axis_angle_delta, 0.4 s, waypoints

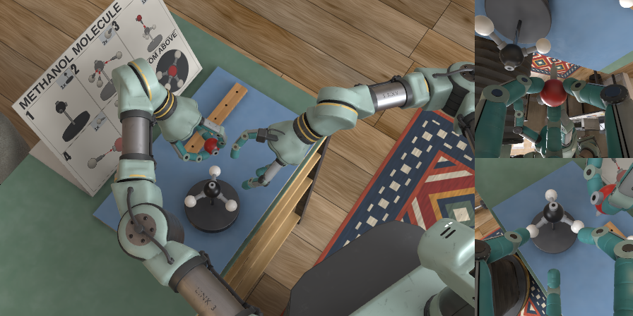R 478 20 162, 19 68 -71, 74 -57 -35, 65, tips 0 -40 147, 35 20 147, -35 20 147. L 559 63 186, -40 -41 -82, 91 -30 -29, 27, tips 0 21 146, 18 -11 146, -20 -11 146. Base. Camera 35 392 1444, 34 -26 -91, -56 -83 3

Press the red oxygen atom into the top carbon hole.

right position: 0.0 0.0 0.0; rotation: -0.99 -0.12 -0.04 0.1; gripper: 6.5; thumb: 0.0 0.0 0.0; index: 0.0 0.0 0.0; middle: 0.0 0.0 0.0
left position: -5.6 3.6 1.0; rotation: -0.02 0.05 -1.00 27.8; gripper: 1.2; thumb: 0.0 -1.1 -0.5; index: -1.5 1.0 -0.8; middle: 1.4 0.8 -0.7
base: 0.0 0.0 0.0
